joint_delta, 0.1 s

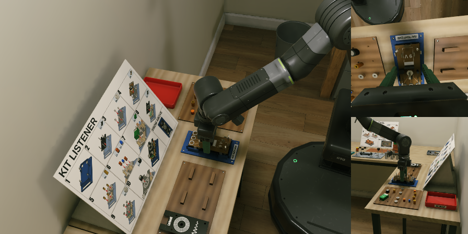R joints 52 44 74 0 63 32, 351 -480 34, 0 0 -100, 99 10 0, 66. Torso joints 369. Camera 978 -239 995, -55 -31 -78, -41 91 -8

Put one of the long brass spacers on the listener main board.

R501478488500533498500
